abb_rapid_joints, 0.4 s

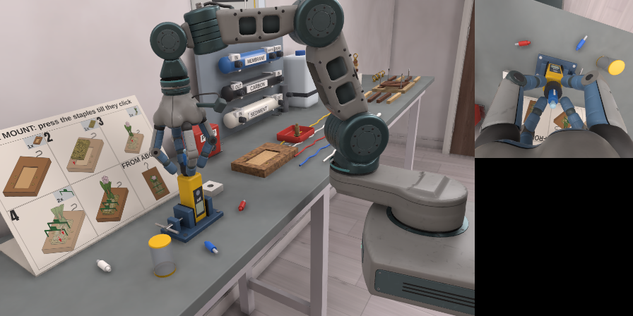R joints 14 -47 14 86 -1 80 -16, 546 170 1013, 0 0 -100, 65 76 0, 44, tips 0 -31 158, 31 0 157, 0 31 157, -31 0 157. Torso joints 531. Base. Camera 106 763 1307, 43 -82 -37, -90 -44 -7
MoveAbsJ [13.9,-46.6,14.0,85.9,-0.6,80.2,-15.9], vmax, fine, tool0;
g_MoveTo 43.6;
Set_thumb [0.0,-31.4,157.6];
Set_index [31.3,0.0,157.0];
Set_middle [0.0,31.2,157.1];
Set_ring [-31.4,0.0,157.3];
Set_torso [530.6];
Set_base [0.0,0.0,0.0];

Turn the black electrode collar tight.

MoveAbsJ [17.4,-51.0,15.9,83.2,-0.8,80.9,-65.2], vmax, fine, tool0;
g_MoveTo 43.8;
Set_thumb [0.0,-31.2,157.1];
Set_index [31.1,0.0,156.9];
Set_middle [0.0,30.7,157.0];
Set_ring [-30.6,0.0,157.3];
